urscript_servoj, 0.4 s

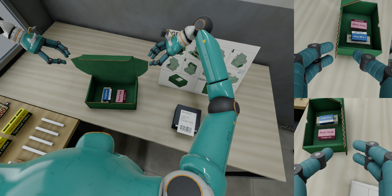R joints 69 46 -20 74 -79 95 -145, 556 -148 228, -5 72 -69, 100 3 -4, 30, tips 0 -24 146, 12 23 147, -12 23 147. L joints 88 81 -75 82 -36 69 -164, 529 253 230, 4 -73 -68, -99 -10 4, 30, tips 0 24 145, 12 -23 147, -12 -23 147. Torso joints 462. Base. Camera 99 -154 706, 47 3 -88, 8 -100 1
servoj([1.2038, 0.8042, -0.3444, 1.2919, -1.3845, 1.6666, -2.5267]) # right
rq_move(194) # right
set_thumb([0.000, -0.024, 0.146]) # right
set_index([0.012, 0.023, 0.147]) # right
set_middle([-0.012, 0.023, 0.147]) # right
servoj([1.5371, 1.4116, -1.3071, 1.4285, -0.6210, 1.2048, -2.8595]) # left
rq_move(195) # left
set_thumb([0.000, 0.024, 0.145]) # left
set_index([0.012, -0.023, 0.147]) # left
set_middle([-0.012, -0.023, 0.147]) # left
set_torso([0.462])
set_base([0.000, 0.000, 0.0000])

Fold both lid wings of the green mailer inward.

servoj([1.2005, 0.8013, -0.3516, 1.3065, -1.4045, 1.6547, -2.5766]) # right
set_thumb([0.000, -0.025, 0.146]) # right
set_index([0.012, 0.023, 0.146]) # right
set_middle([-0.012, 0.023, 0.146]) # right
servoj([1.5354, 1.4115, -1.3035, 1.4530, -0.6542, 1.1761, -2.8850]) # left
set_base([0.000, 0.000, 0.0005])
